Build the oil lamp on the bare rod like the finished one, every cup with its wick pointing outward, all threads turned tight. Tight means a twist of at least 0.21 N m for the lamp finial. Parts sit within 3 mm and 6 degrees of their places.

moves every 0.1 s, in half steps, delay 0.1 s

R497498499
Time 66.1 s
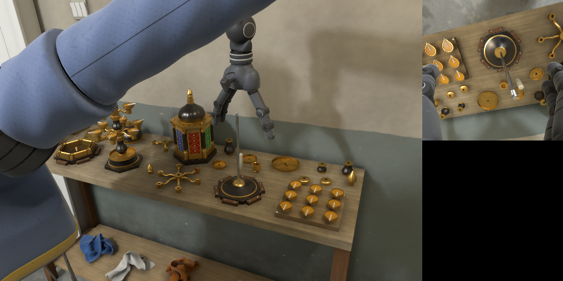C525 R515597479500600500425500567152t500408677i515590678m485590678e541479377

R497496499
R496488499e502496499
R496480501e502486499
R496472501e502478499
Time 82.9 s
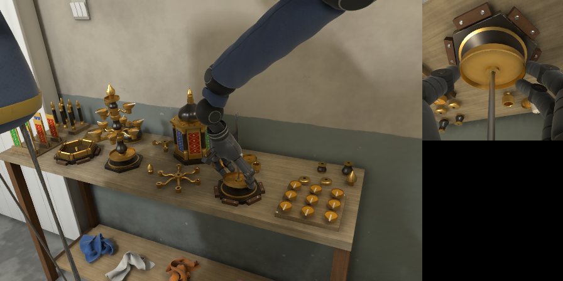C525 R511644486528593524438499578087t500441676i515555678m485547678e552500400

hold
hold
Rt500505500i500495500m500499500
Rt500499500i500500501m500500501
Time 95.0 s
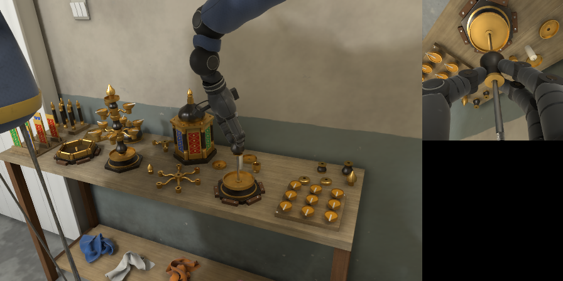C525 R511611485530594519469490594013t500481677i515517678m485515679e555482400

R497556499e494536502
R497556499e495538497
R497552499e494538496
R497548499e494536496
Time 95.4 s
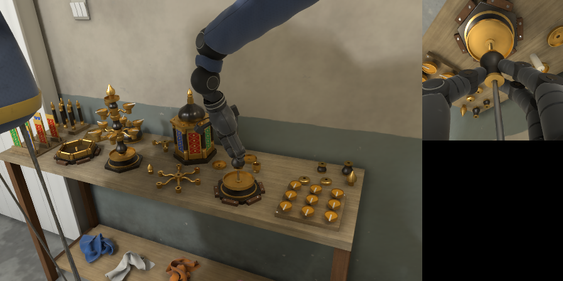C525 R511624485530593519469490594013t500481677i515517678m485515678e553489401

R497536499e495526497
R497526499
R497512499
hold
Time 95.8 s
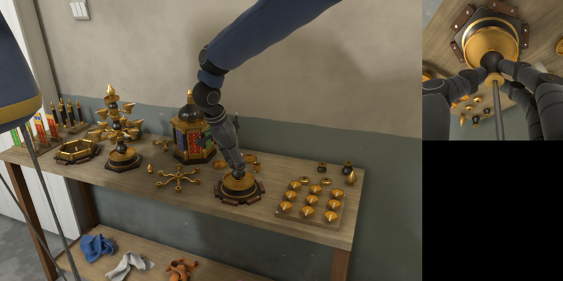C525 R511633485530593520469490594013t500481677i515517678m485515678e552495401

hold
Rt500505499i500497499m500495498
Rt500499500i500499500m500499500
Rt500498500i500501500m500501500
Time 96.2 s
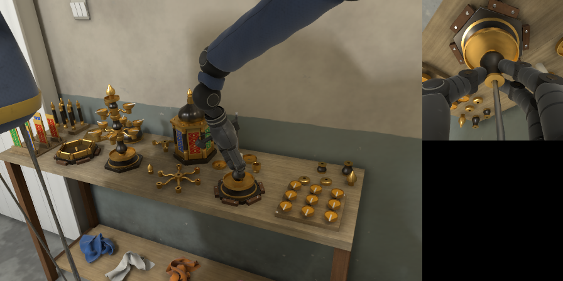C525 R511633485530593520469490594013t500481677i515518678m485515678e552495401

Rt500497500i500503500m500502500
Rt500496500i500505500m500504499
Rt500493500i500509500m500510499
Rt500492500i500510500m500515499
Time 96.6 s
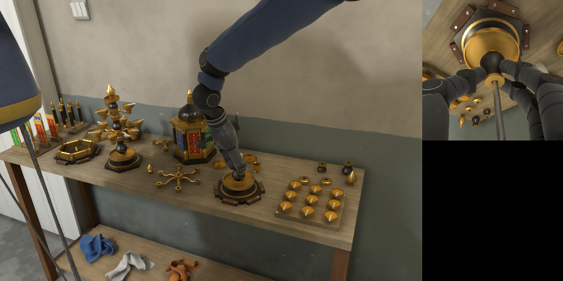C525 R511633485530593520468490594019t500477677i515520678m485518679e552495401

Rm500513499
Rm500505500
Ri500501500m500499500
Rt500499500
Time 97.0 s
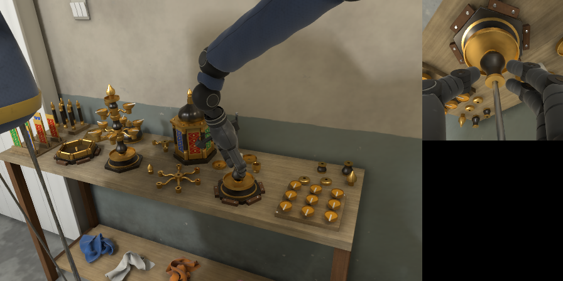C525 R511633485530593520468490594038t500470677i515530679m485531678e552495401

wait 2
R494474500t500496500i500504500m500504501
R490446501500498500500
R485420501497494503500m500503500e511450490
R488404502494490508500e510434486
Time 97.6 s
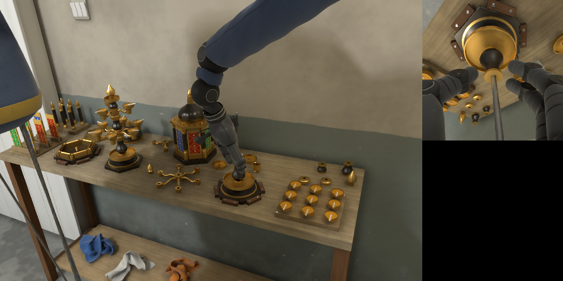C525 R510628485530593520468490594043t500466677i515532679m485532679e553493401

R515406512489488512500
R552422523487484513500
R584456529487484513500
R597490526489486512500e507480464
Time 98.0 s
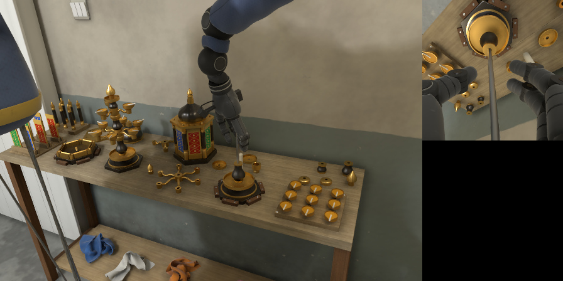C525 R514611487522596517460493591045t500465677i515534679m485533678e556479396

R601518519489486512500e506494473
R597534514491486510500e503506484
R594548509492488509500e499524496
R589552508492488507500e497526509
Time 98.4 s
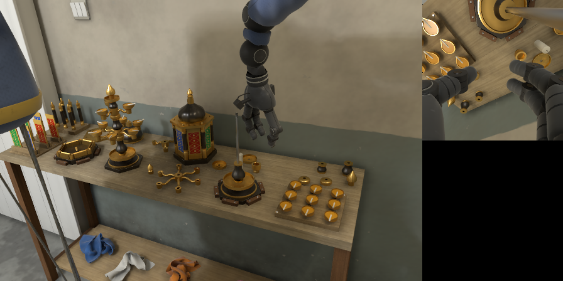C525 R535613491511599511451496587045t500465677i515534679m485533678e556477391

R585558507492488507500e494528525
R581562509492488507500e491532541
R577568508490488508500
R570570508491488505500
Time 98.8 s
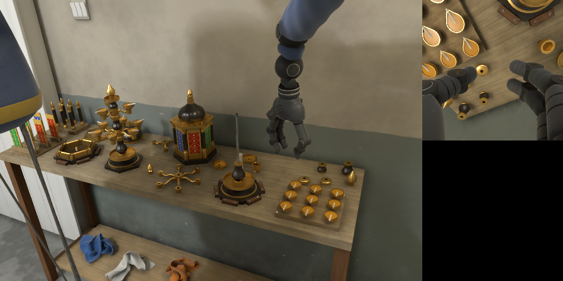C525 R554627493504600505443498582045t500465677i515534679m485533678e555483396

R551564506494492502500
R531552504498496501500
R513526502499498498500
R503506501
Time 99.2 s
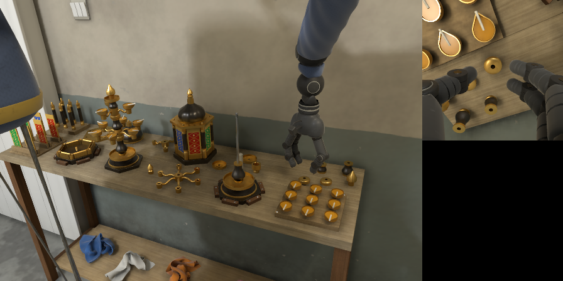C525 R565641494499600500438500579045t500465677i515534679m485533678e552491405

hold
hold
R496516501
R497536503e489528523
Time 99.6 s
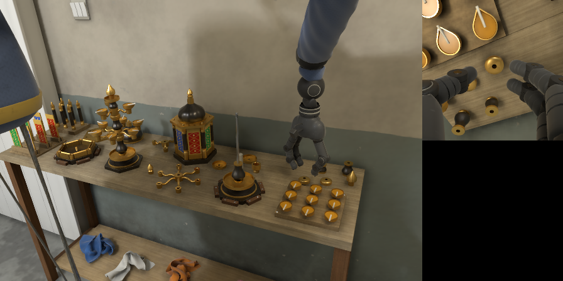C525 R566642494500600500438500578045t500465677i515534679m485533678e552492406

R496544501e487532525
R498536501500502500500
R497530499
R497522499
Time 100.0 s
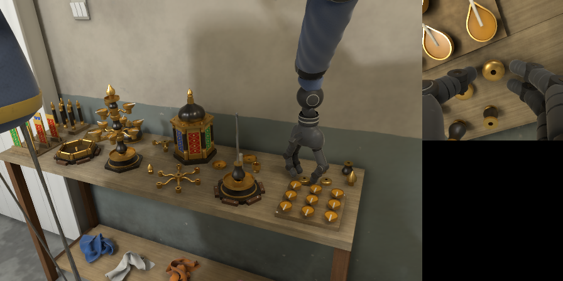C525 R566651495500600500438500579045t500465677i515534679m485533678e550497409

R497510499
hold
hold
R497504499m500501500
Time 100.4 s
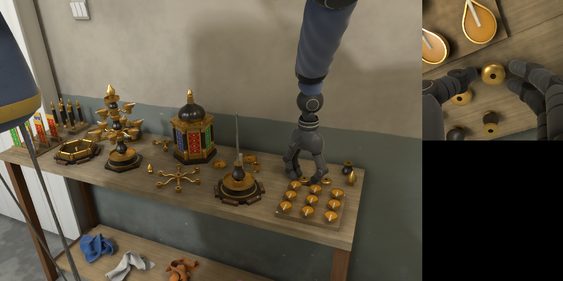C525 R566653495500600500439500579045t500465677i515533678m485533678e549499410

R497502499t500504500i500496500m500497500
Rt500505500i500495500m500496500
hold
Rt500505500i500495500m500496500
Rt500506500i500495500m500496500
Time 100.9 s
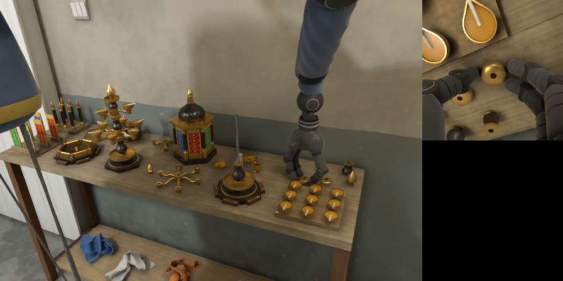C525 R566653495500600500439500579040t500468677i515530678m485530678e549499410

Rm500496500
Rt500506499i500496500m500496500
R496502499t500506499i500496500m500496500
Rt500506499i500496500m500496500
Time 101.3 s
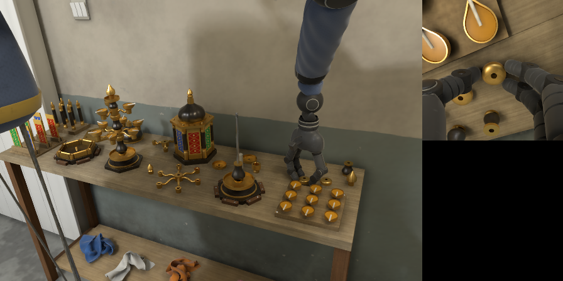C525 R566653495500600500439500579032t500472677i515526678m485526678e549499410

Rt500501500i500496500m500501500
Rt500505498i500497499m500497499
Rt500510497i500494498m500493498
Rt500514495i500490497m500489497
